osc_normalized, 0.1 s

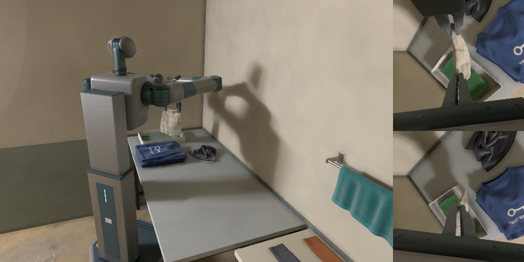R 640 -78 311, 25 8 -97, -97 2 -25, 10. L 642 45 309, 25 -10 -96, -97 -3 -24, 4. Base. Camera -1147 -934 900, 87 34 -36, 37 -93 2

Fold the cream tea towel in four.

[0.000, 0.000, 0.000, 0.000, 0.000, 0.000, 0.92, 0.000, 0.000, 0.000, 0.000, 0.000, 0.000, 0.92, -0.074, -0.072, -0.074]
